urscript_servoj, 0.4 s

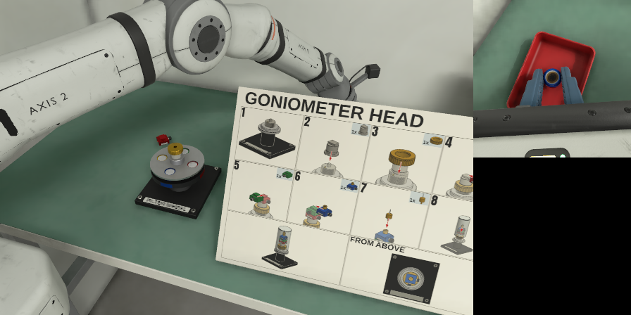R joints 33 76 46 -41 26 -122, 749 -518 33, 33 -56 -76, -85 -52 1, 24. Torso joints 581. Base. Camera -27 -404 527, 75 21 -63, 27 -96 0
servoj([0.5705, 1.3302, 0.8079, -0.7205, 0.4530, -2.1245])
rq_move(200)
set_torso([0.581])
set_base([0.000, 0.000, 0.0000])

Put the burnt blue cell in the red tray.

servoj([0.5702, 1.3481, 0.7968, -0.7303, 0.4475, -2.1132])
rq_move(254)
set_base([0.000, 0.000, -0.0001])
